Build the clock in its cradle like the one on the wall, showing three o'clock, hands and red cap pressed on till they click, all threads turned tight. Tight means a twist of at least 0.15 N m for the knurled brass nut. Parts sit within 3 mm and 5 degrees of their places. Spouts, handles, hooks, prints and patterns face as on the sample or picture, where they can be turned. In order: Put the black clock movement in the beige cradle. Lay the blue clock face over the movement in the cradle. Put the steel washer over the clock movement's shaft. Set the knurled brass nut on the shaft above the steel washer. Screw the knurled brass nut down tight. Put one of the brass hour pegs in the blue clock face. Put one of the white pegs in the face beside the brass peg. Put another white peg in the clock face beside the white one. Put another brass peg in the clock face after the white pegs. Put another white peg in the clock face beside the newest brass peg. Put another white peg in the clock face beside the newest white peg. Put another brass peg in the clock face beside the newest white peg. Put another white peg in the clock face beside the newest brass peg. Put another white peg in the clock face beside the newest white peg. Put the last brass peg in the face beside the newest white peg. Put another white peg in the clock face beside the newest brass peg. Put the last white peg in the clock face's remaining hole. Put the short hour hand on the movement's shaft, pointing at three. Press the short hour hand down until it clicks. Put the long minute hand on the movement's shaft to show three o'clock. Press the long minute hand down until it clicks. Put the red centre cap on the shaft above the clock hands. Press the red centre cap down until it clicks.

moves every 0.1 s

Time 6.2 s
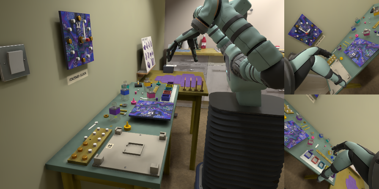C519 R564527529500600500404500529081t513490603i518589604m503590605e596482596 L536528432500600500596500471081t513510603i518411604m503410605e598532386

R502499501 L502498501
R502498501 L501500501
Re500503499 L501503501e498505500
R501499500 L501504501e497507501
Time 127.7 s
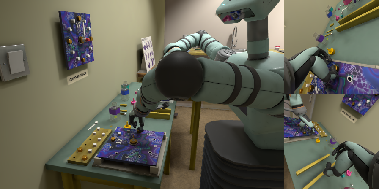C519 R516571475505597475402500480016t513519590i514560591m505536562e586516545 L492599421500600500559500420008t513474587i514445592m506463561e515521337

L499509499
L499499499t502504505
L499490499t502505506e503489499
L496488497t501506506
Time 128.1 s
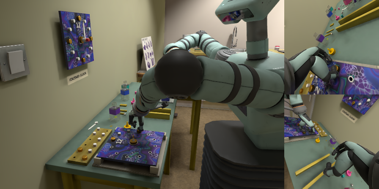C519 R515572476505597475402500480016t513519590i514560591m505536562e586516545 L491597421501600500559499420010t515476590i514445592m506463561e516519337

L491488494501501501500t500502503
L478491487500502501500t499499500m500500501
L466494481500502500500t499498498
L458497479500503500500
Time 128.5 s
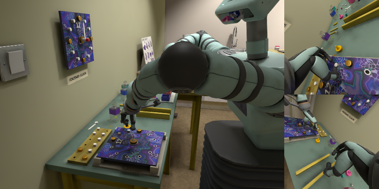C519 R516571476505597475402500480016t513519590i514560591m505536562e586516545 L481594416500600500558500418011t515477592i514445592m506463562e517517335

L455500478500503500500
L455503478500503501500
L458507479500503501500
L462514481500503501500
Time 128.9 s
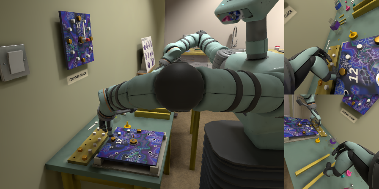C519 R515572476505597475402500480016t513519590i514560591m505536562e586516545 L461596407501600500554499416011t514477591i514444592m506463562e515527333

L469519484
L482519490500501501500
L495516497
L501508500
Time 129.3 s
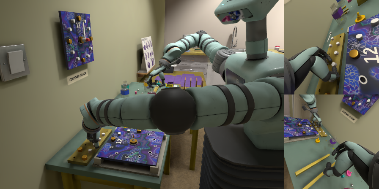C519 R515572476505597475402500480016t513519590i514560591m505536562e586516545 L452604402500600500552500415011t514477591i514444592m506463562e514538334

L502502500
hold
hold
hold
Lt501496500i501505500
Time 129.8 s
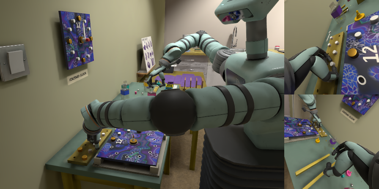C519 R515572476505597475402500480016t513519590i514560591m505536562e586516545 L452605402500600500552500415010t514477591i514445592m506463562e514538334

hold
L502498499t500496500i501505500
Li501506500
Lt500498500
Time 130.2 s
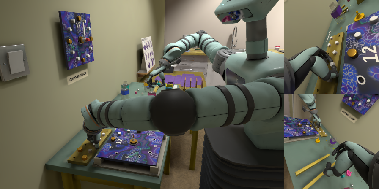C519 R515572476505597475402500480016t513519590i514560591m505536562e586516545 L452605402500600500552500415004t515473591i515450593m506463562e514538334

L501497500t500503499i500501499
L502492499500501500500t500499498i500503497m500500499
L505485500t501495497i501506496m500500497
L516478502500504500500t501492496i501507496
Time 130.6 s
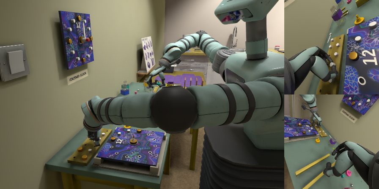C519 R515572476505597475402500480016t513519590i514560591m505536562e586516545 L454601403500600500551500414003t515473590i516452591m506463560e514536334

L529474505500509500500m500500497e506483488
L540477507500512500500t500492497i501508497m500500497e507482487
L545481509500513500500t501492497e507485488
L548487510501514499500m500500497e507490488
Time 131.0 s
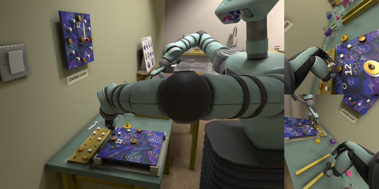C519 R515571476505597475402500480016t513519590i514560591m505536562e586516545 L471592406499600500535500406003t515473590i515452592m506463557e517528327

L549493510500514499500i502508495
L550498510500515499500
L550501510500515499500m500500498
L548502510500514499500
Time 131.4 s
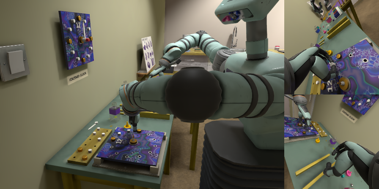C519 R515572476505597475402500480016t513519590i514560591m505536562e586516545 L492592411499600500514500401003t515473590i517452592m506463555e520525324

L544502508500513499500
L531506505500509499500m500499498e499501501
L516509503501505499500
L506505501t501493497i500507496
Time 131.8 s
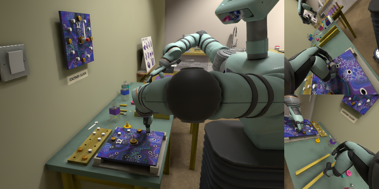C519 R515572476505597475402500480016t513519590i514560591m505536562e586516545 L502595413500600500502500400003t515473590i517452592m506462553e519526324

L502501500t501496499i500504498
Li500503498
Lm500500501
hold
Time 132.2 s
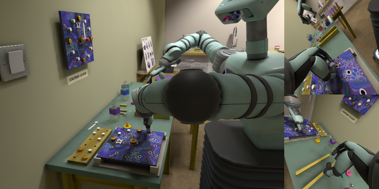C519 R515572476505597475402500480016t513519590i514560591m505536562e586516545 L503595413500600500502500400004t515473590i516452592m506462553e519526324

Lm500501501
hold
hold
L501503500
L501506502
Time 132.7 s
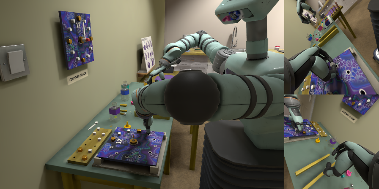C519 R515572476505597475402500480016t513519590i514560591m505536562e586516545 L503597414500600500502500400003t515473590i516452592m506463554e519527324

L500506501
L501504500
L501503499
L501503499
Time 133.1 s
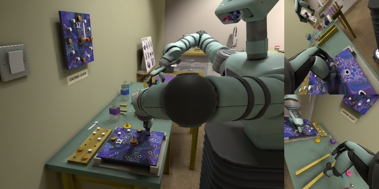C519 R515572476505597475402500480016t513519590i514560591m505536562e586516545 L502599414500600501502501400003t515473590i516452591m506463554e518528325

Li500504498
Lt500496498i501505498
Lt500495498i501506498
Lt500494497i501507497m500499499
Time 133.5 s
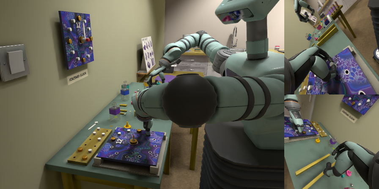C519 R515572476505597475402500480016t513519590i514560591m505536562e586516545 L502599414500600501502501400003t515473590i516452591m506463554e518528325

Lt500493497
Lt500492497i501508496
hold
hold
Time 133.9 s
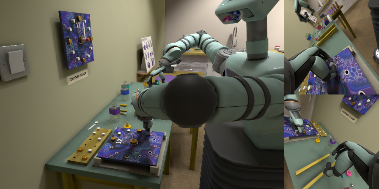C519 R515572476505597475402500480016t513519590i514560591m505536562e586516545 L502599414500600501502501400003t515472590i515452591m506462553e518528325

L501499499t500496499i501504498
L501498499t500501500i500501500
L501497499i500499500
L501495499t500502500i500498500
L501490499t500502500i500497500
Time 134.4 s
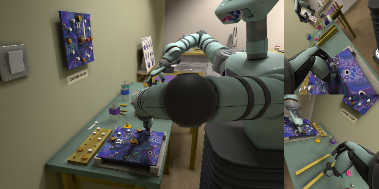C519 R515572476505597475402500480016t513519590i514560591m505536562e586516545 L502598414500600500502500400005t515474590i515451592m506462553e518528325

L501487501t500503500i500497499
L502492506t500503500i500496500m500500501
L502499510t500501500i499496500m500501504
L501507507m500500505
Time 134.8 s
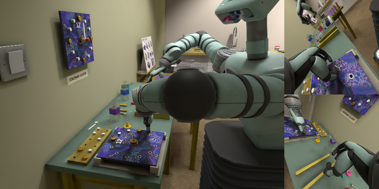C519 R515572476505597475402500480016t513519590i514560591m505536562e586516545 L503596416500600500502500400010t515477590i515447592m506462554e518527326

L501513502m500500505
L501513499m499500505
L501511499t499501502m499501504
L501511499499500500500m500501503
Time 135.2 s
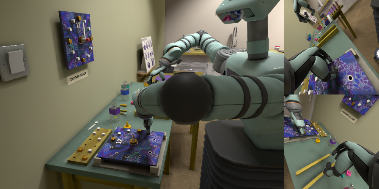C519 R516571475505597475402500480016t513519590i514560591m505536562e586516545 L503599417500600500502500400008t514474586i514445592m505463560e517529328

L500508499t500503506
L499499499t501505507
L499490499
L495488500501496500500t501506506
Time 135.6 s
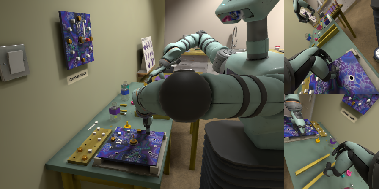C519 R515572476505597475402500480016t513519590i514560591m505536562e586516545 L502597417500600499502499400009t514476591i514445592m506463561e517527328

L489489502501491500500t500503502e500490505
L477492506501482500500t500499499
L463495511500473501500t500498497
L455497513500467501500m500500501
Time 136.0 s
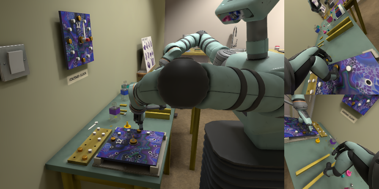C519 R516571475505597475402500480016t513519590i514560591m505536562e586516545 L492594420500600500528499404011t515477592i514445592m506463561e516522333

L452497514500465501500
L451498514500465501500
L452499513500465501500
L453503513500465501500
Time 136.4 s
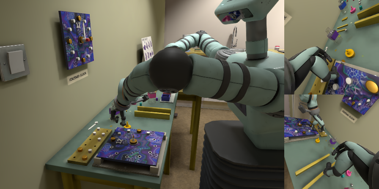C519 R515572476505597475402500480016t513519590i514560591m505536562e586516545 L470595426501600499573499431010t515477590i514445592m506463562e513520348

L453508513500466502500e494513547
L457514512500469502500e496519549
L464517511500473502500e499524545
L479517505500484502500e500522530
